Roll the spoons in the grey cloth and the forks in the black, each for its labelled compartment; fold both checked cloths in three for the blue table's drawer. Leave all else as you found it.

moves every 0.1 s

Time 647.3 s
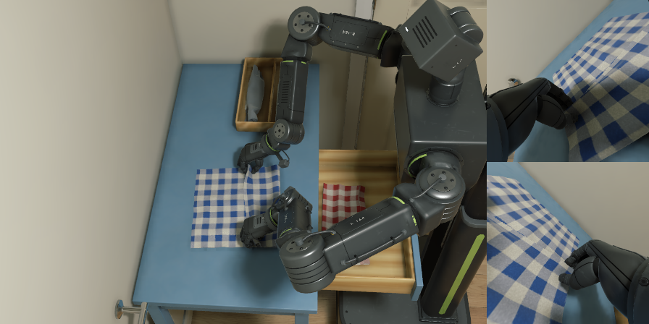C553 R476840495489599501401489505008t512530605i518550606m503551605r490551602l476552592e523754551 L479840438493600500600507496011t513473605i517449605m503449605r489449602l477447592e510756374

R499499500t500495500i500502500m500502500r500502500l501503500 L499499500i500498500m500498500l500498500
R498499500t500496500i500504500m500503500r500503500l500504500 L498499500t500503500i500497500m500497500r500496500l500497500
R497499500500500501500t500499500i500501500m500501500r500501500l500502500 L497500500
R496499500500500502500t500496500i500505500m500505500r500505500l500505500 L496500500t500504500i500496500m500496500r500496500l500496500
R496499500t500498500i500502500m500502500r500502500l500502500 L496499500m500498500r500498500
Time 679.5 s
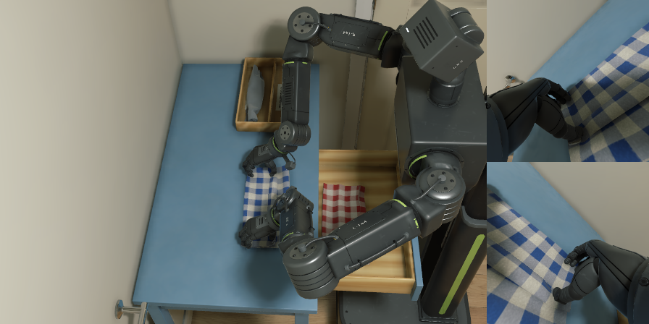C553 R484841492498600500400498509048t512508603i518566605m503570605r489564602l477566592e522754550 L482841438498600500600502496053t512496604i518432605m503428605r489435602l477434592e511758372

R505503500t501520499i500493499m501492499 L506504499t501499501m500501500r500499500l500499500
R505503500t502521498i500492499m500492499 L505504499t501488501i500504500m500504500r500501500l500501500
R504504500t501514499i500497500m500496500 L504504500t501482499i500507499m500507499
R503503500t501505499m500498500r500498500l500498500 L503504499t501482498i500508499
R503503500t500495502i500503501m500502501r500502500l500502500 L502504499t501489499i500502500m500502500r500498500l500498500
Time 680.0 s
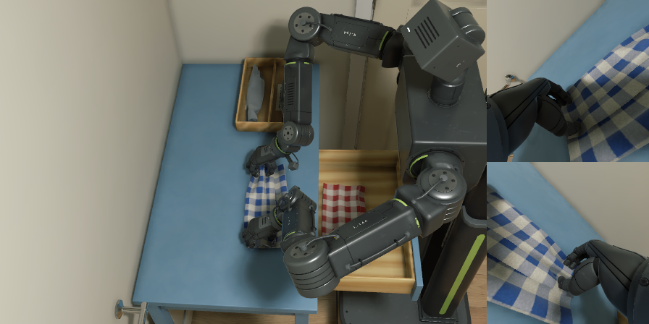C553 R485841492497600500400497509023t513526602i518560605m503562604r489561602l477562592e522754550 L484841438498600500600502496034t512483604i518440604m503433604r489436602l477434592e511758372

R503503500t500491502i500504501r500503500l500503500 L502504499t501501501i500494501m500498501r500495500l500495500
Rt499483503i500510501m500508501r500510500l500510500 L502504500t500512501i500487501m500493501r500491500l500491500
R503503500t499478502i500513500m500511501r500511500l501511500 L502504500t500514501r500492500l501494500
Rt499476501i500513499m500512500r500509500 Lt500516501
Rt500476500i500506500 Lt500517500l500499500
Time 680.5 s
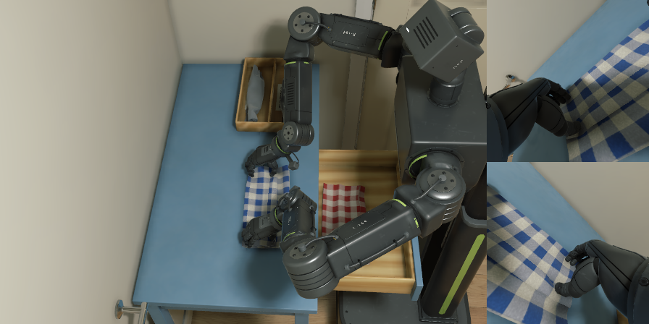C553 R486841492497600500400497509049t512512604i518574605m503574605r489573602l477575592e523754551 L484841438498600500600502496047t512487604i518427606m503427605r489426602l478426592e511758372

Rt500478499i500501500m500501500l500501500 Lt501517500
Rt501482498 Lt501516499
Lt502513499
Rt501507501i500498500r500497500l500496500
Rt501520501i500494500m500498499 L502504499t501503500m500501500r500502500l500502500
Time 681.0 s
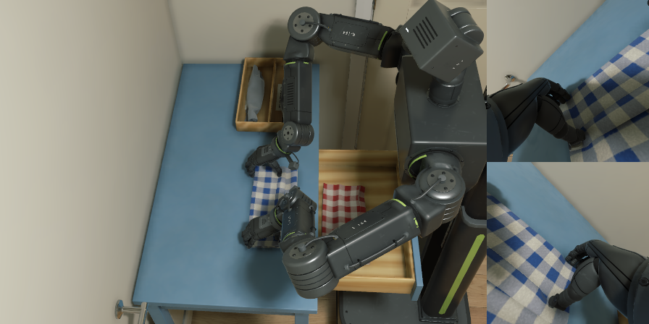C553 R486841492498600500400498509066t512495603i517573605m503574605r489572602l477573592e523754551 L484841438498600500600502496060t512500604i518427606m503427605r489426602l477425592e511758372

Rt501528500i500491500m500496499 Lt501490501i500503500m500502500r500506500l500505500
Ri500493500 Lt501482500i500507500m500504500
Rt502520499r500499500 Lt501481500i500508500
Rt501506500i500501500m500500501r500501500l500501500 Lt501487500i500503500m500501500r500499500l500498500
Rt501493501i500507500m500503501r500504500l500503500 Lt501499500i500495500m500496500r500495500l500495500
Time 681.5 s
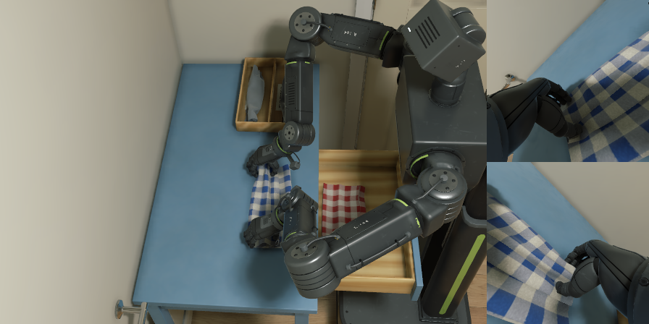C553 R487841492498600500400498509039t512517604i517566605m503571605r489571602l477572592e523754551 L485841438499600500600501496046t512490605i518434606m503430605r489431602l477428592e511758372

Rt500487501i500509500m500505501r500505500l500504500 Lt501506500i500491500m500494500r500493500l500494499
Rt501486501i500508500r500504500 Lt501507500r500494500l501497500
Rt501485500 Lt500506500l500498499
Rt501484500r500501500l500502499 Lt501506500m500498500
Rt501485499
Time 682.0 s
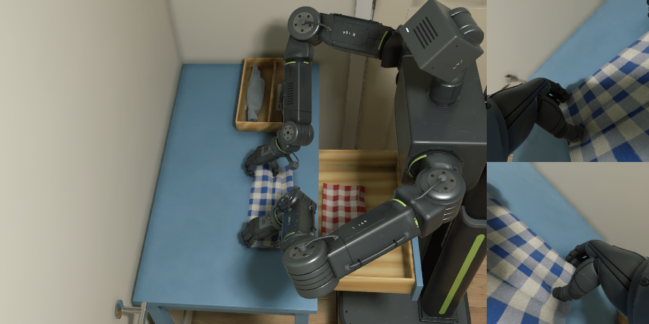C553 R486841492498600500400498509058t512505605i518575605m503575606r489575602l477576591e522754551 L484841438498600500600502496057t512495604i518425606m503425605r489424602l477423591e511758372

Rt501487499 Lt501506500m500499500l501500500
Rt502491499 Lt501506500l500499500
Lt501506500
Rt501507501i500498500m500499499r500495500l500498500 Lt501506500
Rt501516501i500494500m500497499l500497500 Ll500501500
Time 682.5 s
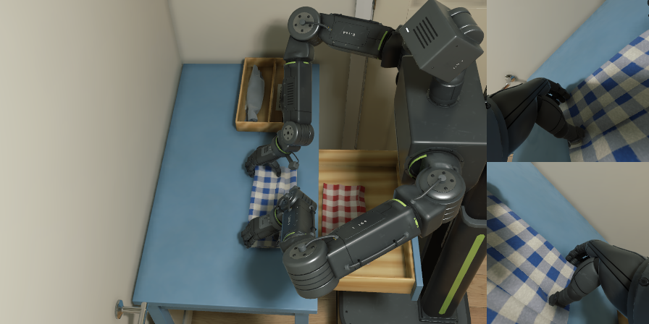C553 R486841492498600500400498509065t512497604i518575605m503575605r489573602l478573592e523754551 L484841438498600500600502496060t512497604i518425606m503424605r489424602l477422591e511758372

Rt501524500i500491500m500495499l499498500
Rt501523500i500492500r500497500l499500499
Rt501517500m500496500r500496500l499499499
Ri500497499m500495500r500493500l499496499
Rt501506499i500497499m500495500r500492500l499495498
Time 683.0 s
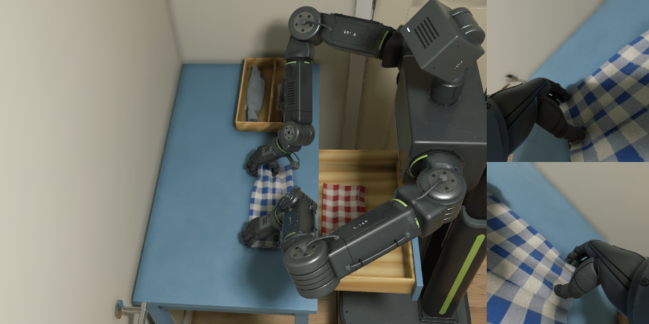C553 R487841492498600500400498509042t512512604i517565605m503568605r489566602l477566594e523754551 L484841438498600500600502496061t512498605i518425606m503424605r489424602l477423591e511758372

Rt501503500i500499500
Rm500498501r500496500l500498499 Lt501496500i500501500m500501500r500505500l500505501
Rt501502500r500497500l500498500 Lt501490500i500504500m500503500
Rm500499500 Lt501486500i500506500m500504500r500505500
Ri500499500m500498500 Lt501488500m500504500r500504500l500503500
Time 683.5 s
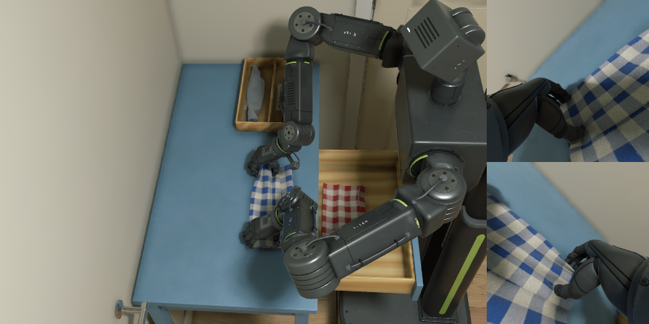C553 R486841492498600500400498509040t512512604i517565605m503565605r489560602l477561592e523754551 L484841438499600500600501496055t512496604i518429606m503427605r489429602l477428592e511758372

Rr500499500l500499500 Lt501491500m500503500r500504500l500503500
Lm500503500r500504500l500504500
Rr500499500l500499500 Lt501494500r500504500l500503500
Lt501495500l500503500
R500503500 L500503500
R500499500t501501501i500501500m500502500r500503500l500503500 L499500499t500497501i500498500m500499500r500497500l500498501
R500495500500500500500t501499501i500503500m500504500r500507500l500507500e499493499 L499495499t500499501i500496500m500497500r500493500l501495501
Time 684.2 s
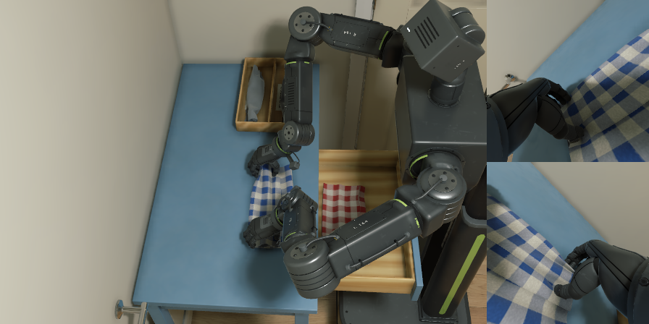C553 R486841492498600500400498509039t512512604i517564605m503563605r489559602l477561592e523754551 L484841438499600500600501496052t512495604i518431606m503430605r489434602l477433592e511758372

R500489501t501498500i500505500m500505500r500510500l501508500 L499490499t500501501i500495500m500495500r500491500l500491499
R501484500t500499500i500503500m500503500r500507500l500507500 L500485499500500501500t500498500i500498500m500498500r500495500l500495499
R503482500 L502482500
R505482500t500501500i500499500m500499500r500500499l500501500 L505482500i500503500m500504500r500503500l500502500
R506482500r500499500 L506482500t500499500i500501500m500501500r500506500l500505500
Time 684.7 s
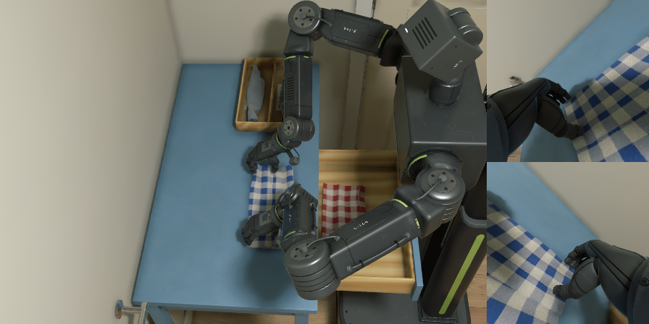C553 R487835492498600500400498509045t512510605i517568605m503568605r489568602l477570592e523749552 L484835438498600500600502496053t513493605i518428606m503427605r489427602l477426592e512755370

R507482499500500501500t500503500r500497500l500497500 L507483500t500494500i500503500m500502500l500506500e500488499
R509483499t500501500 L508483501500500501500t500497500m500503500r500502500l500502500
R509485499t500501500r500499500l500499500 L508485501t500496500i500504500m500505500r500503500l500502500
R508489500500500501500t500506500i500496500m500498500 L507488500t500497500i500504500m500505500r500502500
R506493500t500501500i500499500m500499500 L506492500t500498500i500501500m500501500l500502500
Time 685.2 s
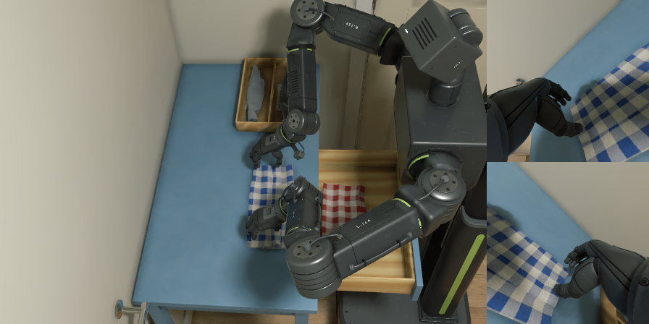C553 R490828492497600500400497509041t513513605i517566605m503567605r489566602l477568592e524745553 L487829438497600500600503496044t513489605i518432606m503433605r489433602l477431592e513751369

R503496500i500499500 Lt500492499i500503499m500501499
Lt500499500i500502500m500501500
Lt500495500i500504500m500503500
R501500500 Lt500502500i500501500m500501500
Lt500502500
Rt500501500i500499500m500499500r500499500 Lt500501500i500501500m500501500r500501500l500502500
Rt500503500i500498500r500498500l500498500 L501500500t500496500i500502500m500501500r500502500
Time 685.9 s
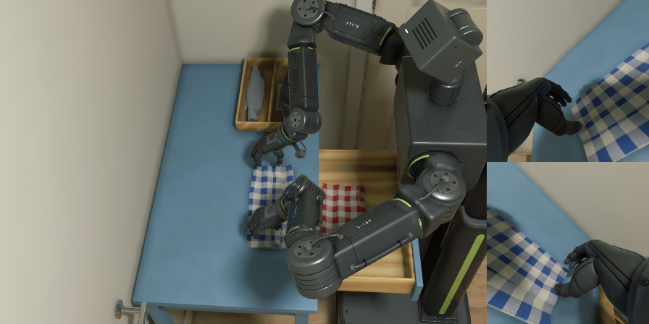C553 R490827492496600500400496509039t513514605i517565605m503566605r489566602l477568592e525745554 L488828438497600500600503496038t513486604i517436605m503435605r489434602l477433592e513750369

R501501500500500499500t500501500i500499500 L501501500t500499500i500500501m500500501l500501500
R501503500500500498500r500496500l500496500 L501503500500500499500t500499500i500501500r500504500l500503500
R501505500500499497500t500506499i500497499m500498499r500495500l500495500 L500505499500500497500t500494499i500504500m500502500r500505500l500505500
R501507500500499496500t500503500i500497500m500496500r500497500l500498500 L500507499500500496500t500497500m500504500r500503500l500504500
R501508500500499496500t500504500i500495500m500495500r500496500l500496500 L501508499500501495500i500502500m500502500r500505500l500505500
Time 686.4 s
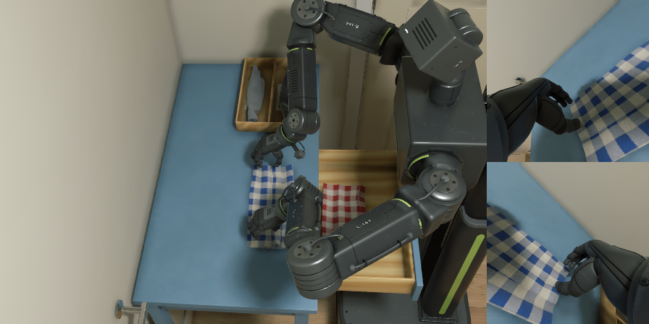C553 R490829492499600500400499508032t513518604i517562605m503563605r489561602l477563592e524745553 L487829438499600500600501496030t513480604i517440605m503437605r489439602l477438592e513751369

R501510500500499495500t500503500m500496500r500497500l500496500 L501510499500501495500t500494499i500504499m500503499
R501510500500499495500t500504500i500496500m500495500r500496500 L501511499499501495500t500498500i500504500m500504500l500503500
R501511500499499495500t500504500i500496500m500495500r500496500l500496500 L501511499499501495500t500497500i500505500m500505500r500503500l500503500
R500511501499500496500t500503500i500496500m500495500r500496500l500496500 L501511499500500496500t500498500i500504500m500505500r500503500l500503500
R500511501499500497500t500504500i500496500m500495500r500496500l500496500 L501510499500500497500t500497500i500504500m500505500r500504500l500503500
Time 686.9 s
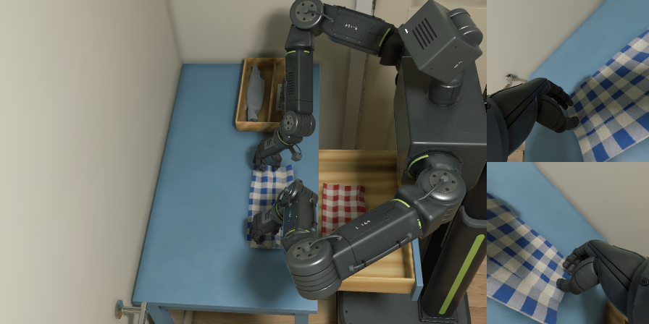C553 R490833491507600499400507507021t513523604i517556605m503556605r489555602l477557592e524747553 L488834437507600500600493495021t513477604i517445605m503443605r489444602l477443592e512752369

R501510500500500498500t500502500i500499500m500499500r500498500 L501510499500500498500t500499500i500501500m500501500
R501510500500500498500t500507498i500497499m500499499 L501510499t500495499i500503499m500501499
R501510500t500501500i500498500m500499500 L501510500t500499500i500501500m500502500
R501510500t500504499i500498500m500498500 L501509500t500497500i500502500m500502500
R501510500t501508498i500496499m500497500 L501509500500500500500t501492498i500505499m500503500e498502503
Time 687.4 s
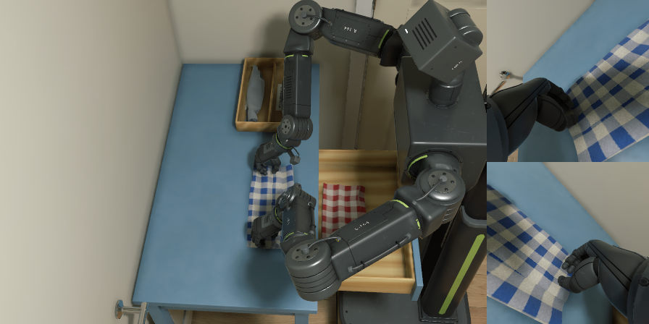C553 R490838492510600499401510507013t513527604i517552605m503553605r489553602l477555592e523750552 L488838437509600500599491495014t513474604i517448605m503446605r489447602l476445592e512755370

R501508500t500498500i500501500m500501500r500499500 L501508500t500500501i500499500m500501500
R501506500t500496501m500501500r500496500l500496500 L501506500
R501504500t499495502i500502501r500500499l500500499
Rr500501500l500501500 L501501500
Rt500499501i500501501 Lt500501500
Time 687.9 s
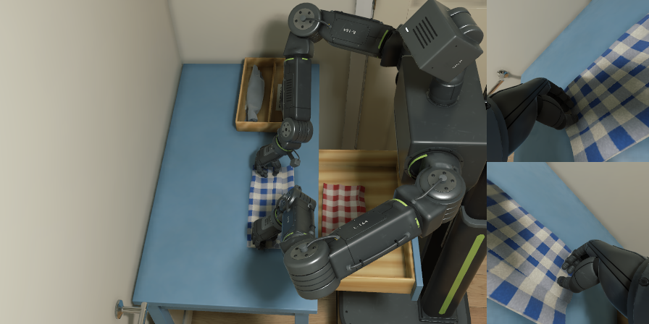C553 R490840492509600499401509507014t513526604i517552605m503553605r489552602l477554592e523751551 L488840437509600500599491495013t513473605i517448605m503448605r489447602l476445592e512756371

Rt500505499i500499500m500499500r500495500l500495500
Rt501510497i500496499m500497500
Rt501508498i500497499m500498500 Li501499501m500499501
Rt500502499i500499499
Rt499493502i500504501m500503501r500505500l500505500 Li501498501
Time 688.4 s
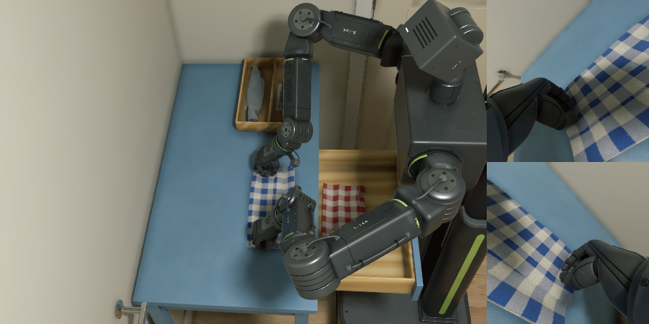C553 R490841492509600499401509507003t513534603i517549604m504550604r489547602l476549592e523751551 L488840437509600500599491495013t513474605i518449605m503448605r489447602l476445592e512756371

Rt499492502 Li500498501
Ri501505502m500504502 Lm500499501
Li500498501
Rm500504501 Li500497500
Ri500504501
